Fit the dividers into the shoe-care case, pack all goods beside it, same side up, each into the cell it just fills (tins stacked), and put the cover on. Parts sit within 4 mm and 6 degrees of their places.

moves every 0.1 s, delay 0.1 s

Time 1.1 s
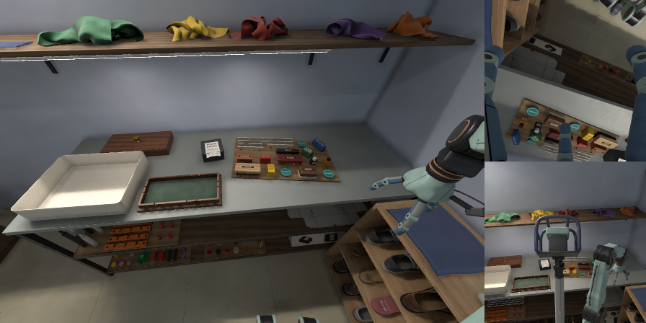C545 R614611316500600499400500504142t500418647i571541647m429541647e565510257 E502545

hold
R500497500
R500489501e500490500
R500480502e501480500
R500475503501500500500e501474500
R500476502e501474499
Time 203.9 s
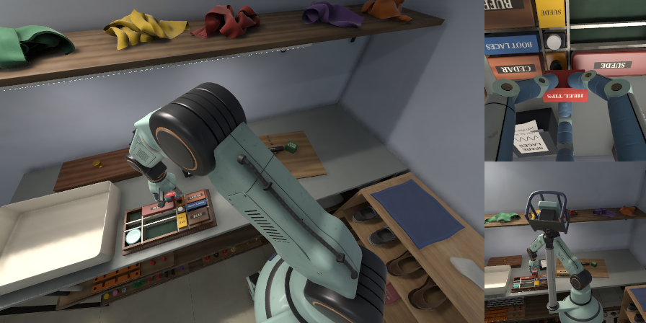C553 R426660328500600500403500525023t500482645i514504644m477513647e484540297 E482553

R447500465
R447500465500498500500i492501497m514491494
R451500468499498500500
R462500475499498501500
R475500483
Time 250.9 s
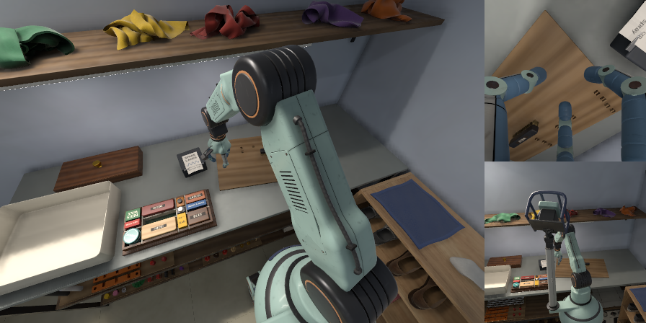C553 R479654373500600500456500590051t500467646i529517646m471516646e512534316 E481553

R554500533500507499500
R552500532500506500500
R553500532501506500500
R553501533501506499500
R554500533500507499500
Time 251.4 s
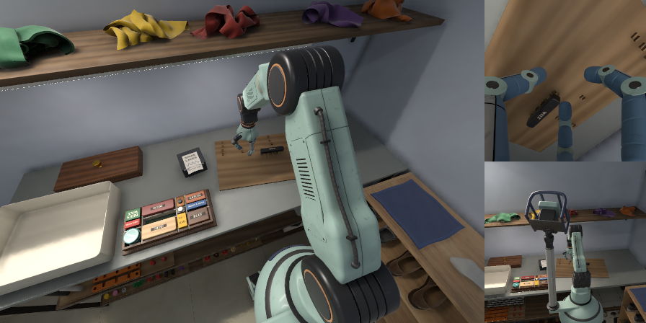C553 R509654392500600500468500595051t500467646i529517646m471516646e526536325 E481553

R553500532500507500500
R553500532501506500500
R550500530501505499500
R543500526500505499500
R532500520500504499500
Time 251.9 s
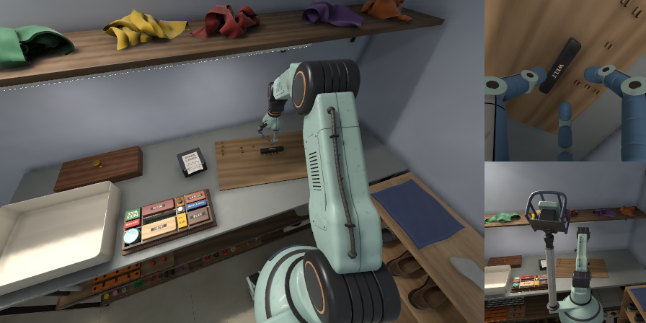C553 R537654409500600500479500598051t500467646i529517646m471516646e540545334 E481553

R518500512
R507500504501501500500
R502500501
hold
hold
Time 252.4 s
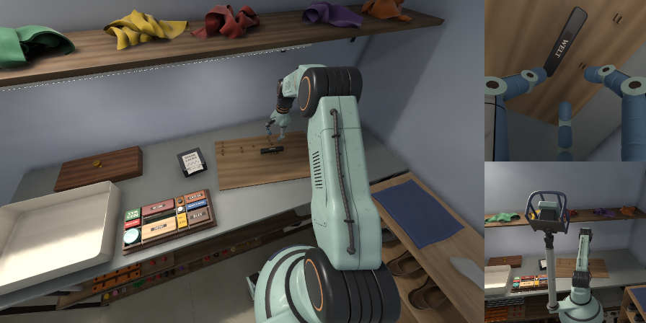C553 R544654413500600500482500598051t500467646i529517646m471516646e545549337 E482553

R497508498
R495516496
R494527494500501500500
R492535493
R493534494500501500500
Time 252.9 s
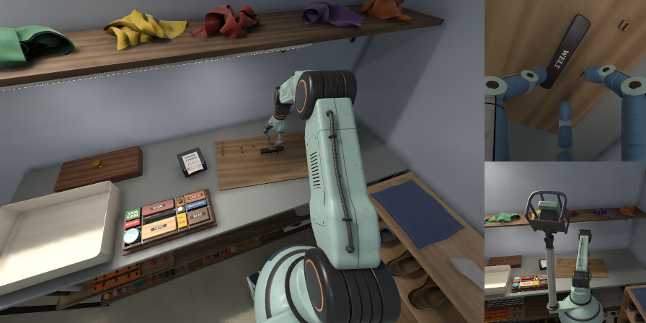C553 R542663411500600500483500599051t500467646i529517646m471516646e544551338 E482553

R496530496
R498521498
R500514499
R500507500
hold
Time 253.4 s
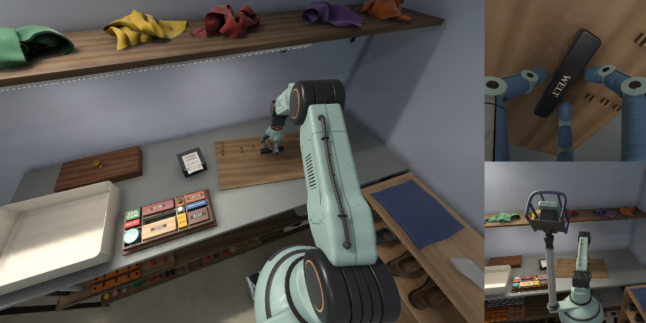C553 R540676410500600500483500599051t500467646i529517646m471516646e543558342 E481553

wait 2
Rt500504500i496498500m503498500
hold
Rt500504500m503498500
Rt500504500i496498500m503498500
Rt500504500i496498500m503498500
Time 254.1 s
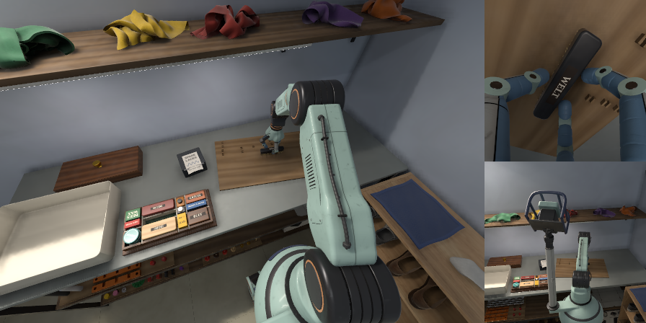C553 R540676410500600500483500599044t500471646i526515646m474515646e543559342 E481553

Rt500504500m503498500
Rt500504500i496498500m503498500
Rt500499500i496498500m504498500
Ri496497500m499501500
Ri496497500
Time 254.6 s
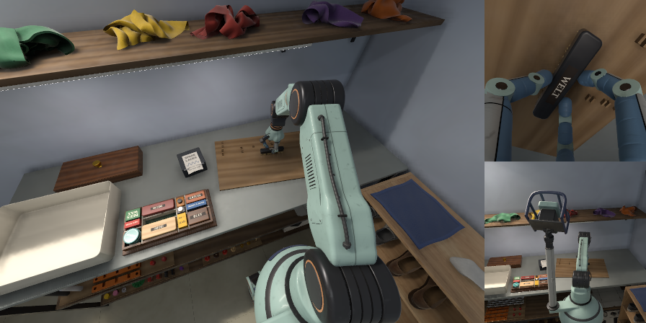C553 R540676410500600500483500599035t500473647i521513647m478513646e543559342 E481553

Ri496497500
Rt500503499i497498498m504498499
Rt500508498i493495496m510494497
Rt500513496i489492494m515491494
R500494500t500513495i490492494
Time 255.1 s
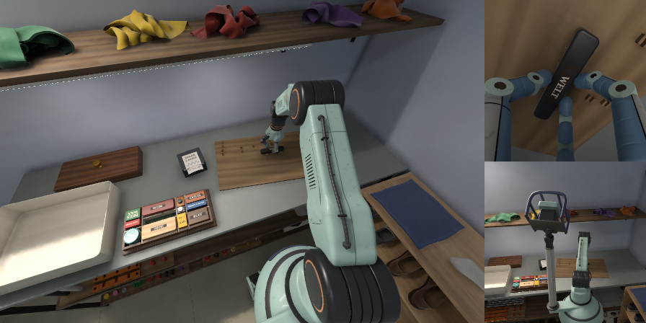C553 R540676410500600500483500599028t500474646i515511645m482512645e543559342 E481553

R500484500t500514495i491490495m507493497
R498474498t500514494i495490496m502493498
R494465495t500513495i493492495m506493496
R482468487
R466480475499499500500
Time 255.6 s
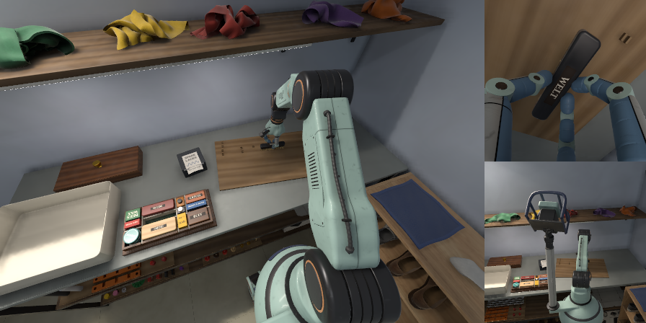C553 R538663408500600501483499599021t500475646i510510643m488510643e542551338 E482553

R454491467499498500500
R450497464500498500500i495491497m504493498
R449499463500498500500
R451500464
R450500463499498500500
